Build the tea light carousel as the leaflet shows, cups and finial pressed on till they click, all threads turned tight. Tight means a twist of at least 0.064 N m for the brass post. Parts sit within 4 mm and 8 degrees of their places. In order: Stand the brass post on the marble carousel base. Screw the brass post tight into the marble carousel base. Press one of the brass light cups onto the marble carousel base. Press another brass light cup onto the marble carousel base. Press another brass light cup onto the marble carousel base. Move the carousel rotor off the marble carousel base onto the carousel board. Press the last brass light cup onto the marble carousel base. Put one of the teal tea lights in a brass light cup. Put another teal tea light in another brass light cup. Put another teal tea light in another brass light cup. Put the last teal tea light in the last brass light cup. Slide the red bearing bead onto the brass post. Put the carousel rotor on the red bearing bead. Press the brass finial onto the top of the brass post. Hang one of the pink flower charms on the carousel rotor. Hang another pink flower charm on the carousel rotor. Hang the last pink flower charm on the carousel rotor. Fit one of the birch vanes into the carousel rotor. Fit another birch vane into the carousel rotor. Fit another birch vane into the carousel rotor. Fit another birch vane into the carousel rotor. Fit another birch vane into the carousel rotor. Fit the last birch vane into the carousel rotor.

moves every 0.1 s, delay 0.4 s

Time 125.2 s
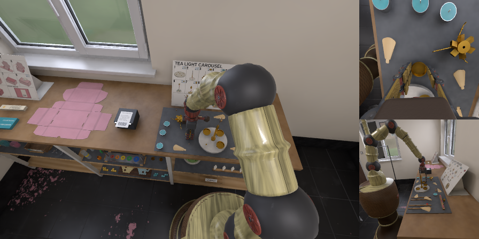C555 R512711368500600500502500600044e529560305

R520491447500496500500
R538504455499496500500
R550507474499497500500
R549511496
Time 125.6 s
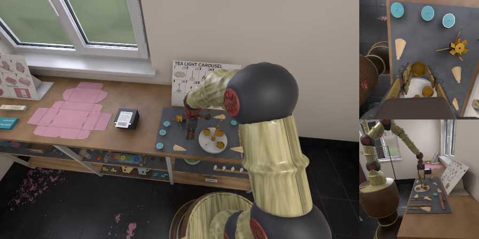C555 R512699361500600501498499600044e531552295

R539513510
R524511513
R514507509
R507502504
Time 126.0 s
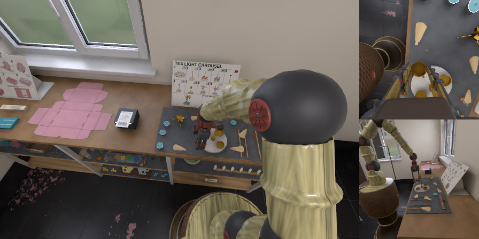C555 R527701347499600501493499600044e537547285

hold
hold
hold
hold
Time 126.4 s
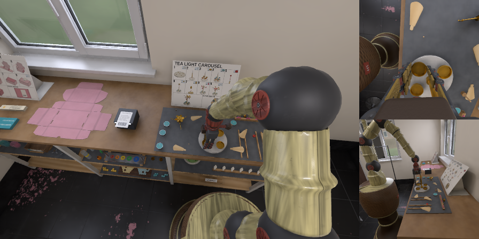C555 R535705350500600500493500600044e541550289

hold
hold
R501500500
R501501500
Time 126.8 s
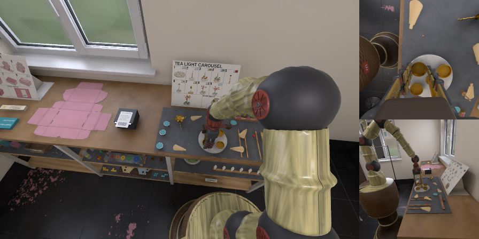C555 R536705351500600500493500600044e541550290

R501503500
R501503500
R501504499
R501503499
R501503499
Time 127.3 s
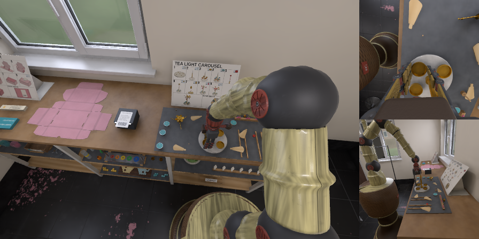C555 R536706351500600500493500600044e541551291

R501499499
hold
hold
hold
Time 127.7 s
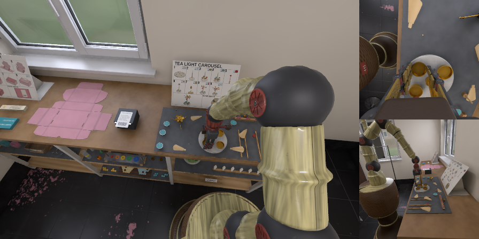C555 R536707351500600500493500600044e541551292

hold
hold
R501499499500500500510
R501499499500499500509
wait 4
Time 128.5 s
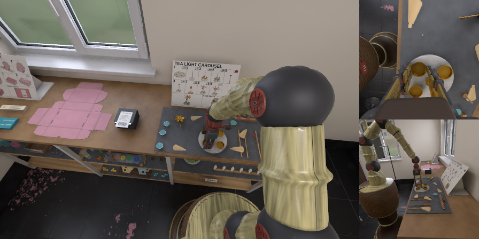C555 R536707351500600500493500600044e541551292

R501497499
R501492499
R501487499
R501489499
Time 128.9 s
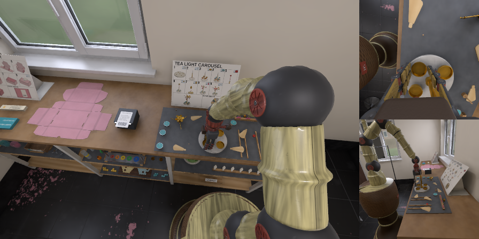C555 R536708351500600500493500600053e541552292

R501494499
hold
R501499500500500500481
hold
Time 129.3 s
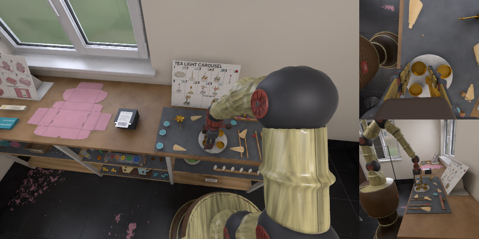C555 R536705351500600500493500600053e541550290

hold
R500498499
hold
hold
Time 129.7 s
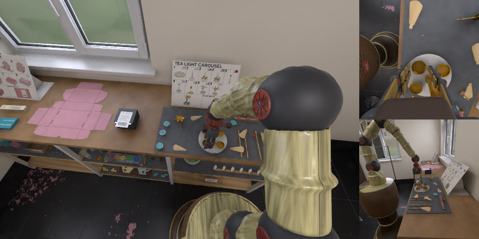C555 R536704351500600500493500600053e541550290

hold
hold
R501499499
R501502499
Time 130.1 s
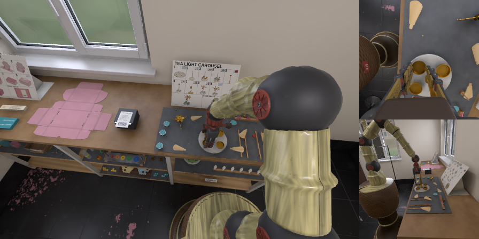C555 R536704351500600500493500600036e541550290

R501505499
R501506498
R501508498
R501510498
R501511498
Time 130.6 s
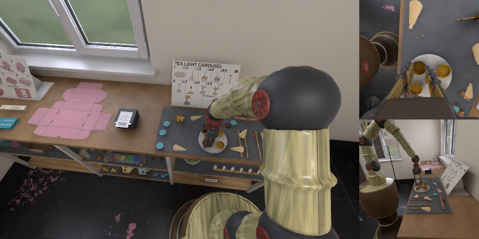C555 R536705351500600500493500600034e541550290

hold
R501510498500500500503
R501504498
R501498499
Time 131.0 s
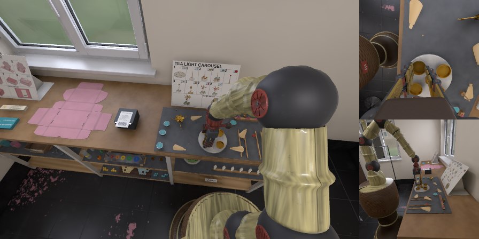C555 R536705352500600500493500600035e541551292

R501497499
hold
hold
hold
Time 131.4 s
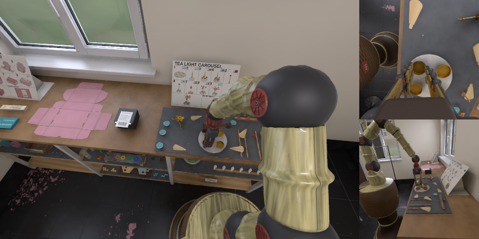C555 R536705352500600499493501600037e541551292

hold
hold
hold
R499491498
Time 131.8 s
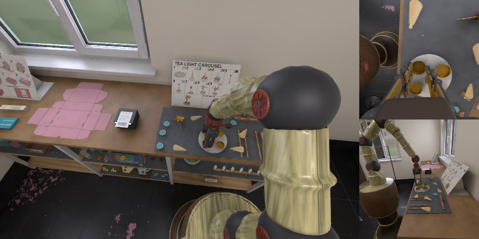C555 R536705351500600500493500600038e541550290

R495483495
R483475488
R468475481500501500514
R452483485500502500500
R441494492
R436502501499502501500
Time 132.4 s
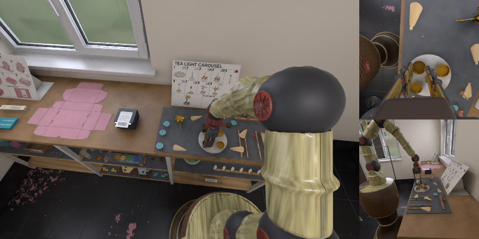C555 R535702351500600500493500600038e541549287

R435504504499503501500
R436505503500503502500
R436504502500503502500
R439504501
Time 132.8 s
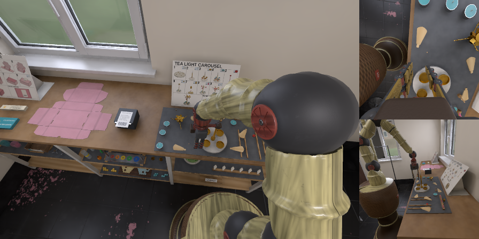C555 R518695346501600501495499600039e535545282

R443504502500502501500
R453504502500502501500
R463503502500502502500
R476501501
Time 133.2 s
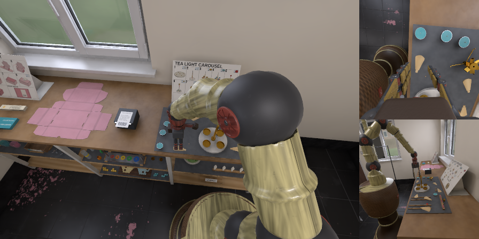C555 R493698347501600500499500600052e524549286

R485500500
R493499499
hold
hold
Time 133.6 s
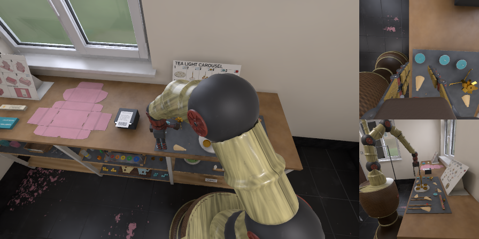C555 R473699348501600500501500600052e514553289

hold
R502506501
R502513502
R502520502
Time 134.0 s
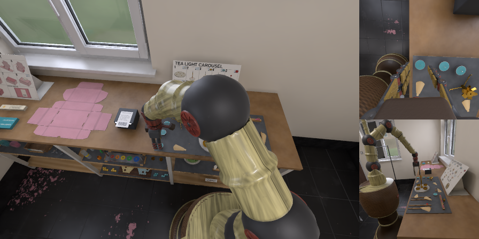C555 R469700348500600500502500600052e512554290

R501520501
R501517499
R501511499500500500460
R501504499500500500460
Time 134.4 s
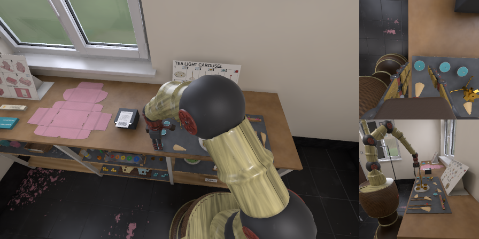C555 R469704349500600500502500600052e511555292

R501500500501500500460
hold
R501498499500500500460
R501498499500500500460
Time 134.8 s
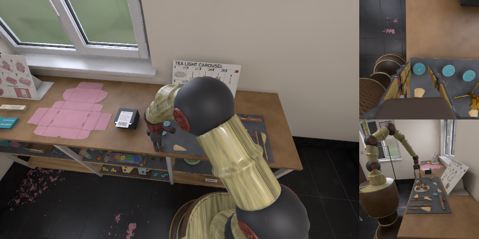C555 R469710349500600500502500600052e509559295

R501498499500500500463
hold
R500497499
R500489499
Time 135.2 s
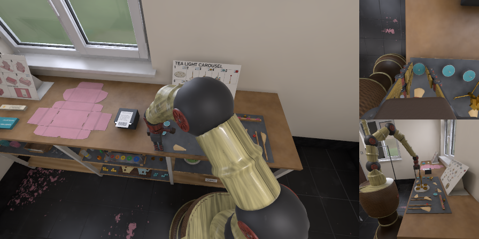C555 R469710349500600500502500600037e509560296

R503479499
R513467498500499500500
R526462496500498500500
R545470495500497500500
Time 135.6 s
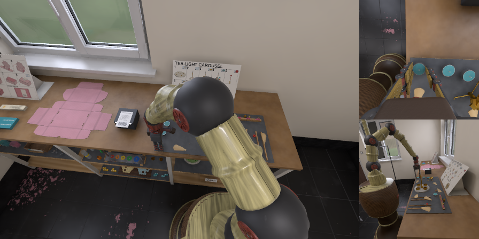C555 R469710349500600500502500600036e509560295

R560485494500497500500
R569497493
R570498493500498499500
R571498493500497498500
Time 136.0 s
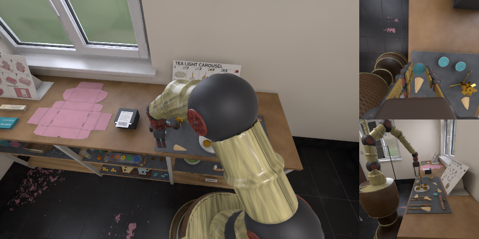C555 R476698349500600501500499600036e515553290

R570499493500497498500
R568501496
R563504501500498498500
R551508509
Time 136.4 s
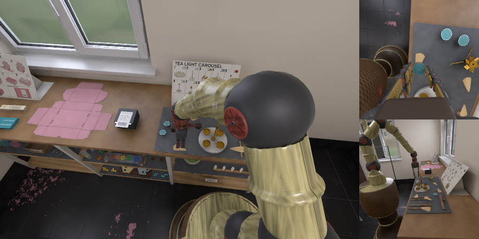C555 R501696346498600500496499600036e528547284

R538512514
R524511513
R514507509
R507502504
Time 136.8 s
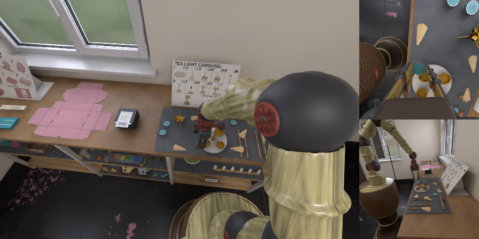C555 R527697346499600500493500600036e538546282

hold
hold
hold
hold
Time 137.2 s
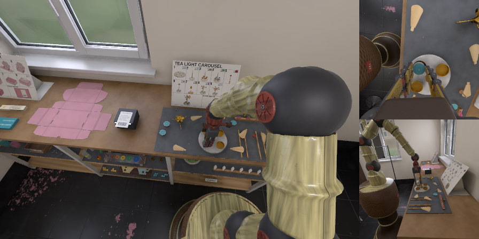C555 R535701351500600500493500600036e541548287

hold
R501499499
R501501499
R501503499
R501504499
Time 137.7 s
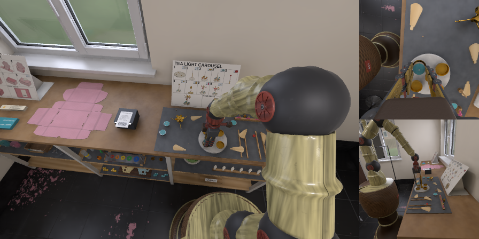C555 R536701351500600500493500600036e541548288

R501503499
R501503499
R501503499
R500504499
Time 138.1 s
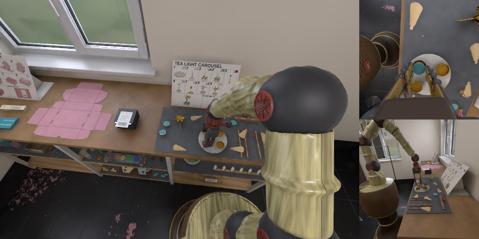C555 R536703351500600500493500600036e541549288

R500504499
R501498499
hold
hold
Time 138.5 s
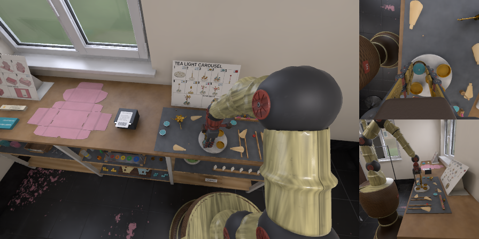C555 R536704351500600500493500600036e541550290

hold
hold
hold
R501499499500500500512
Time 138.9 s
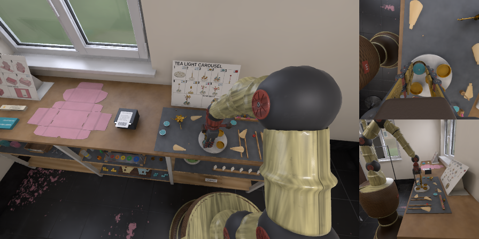C555 R536705351500600500493500600036e541550290

hold
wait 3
R500498499
hold
R500491499
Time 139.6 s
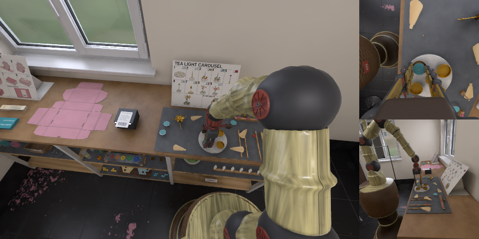C555 R536705351500600500493500600038e541550290

R499482498
R486473493500501501500
R469471488500502501500
R454478501500504500500
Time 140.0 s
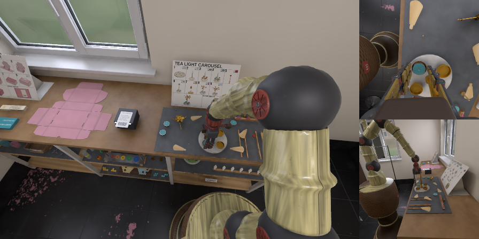C555 R535704351500600500493500600048e541550290

R447488521500507500500
R445496539499510501500
R445499544499511501500
R446499545500510501500
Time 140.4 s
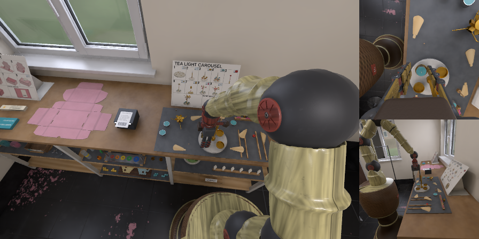C555 R527695348500600501495499600048e539546283

R447500542500510501504
R448502542501510502500
R451506540501510502500
R458510535501509501500
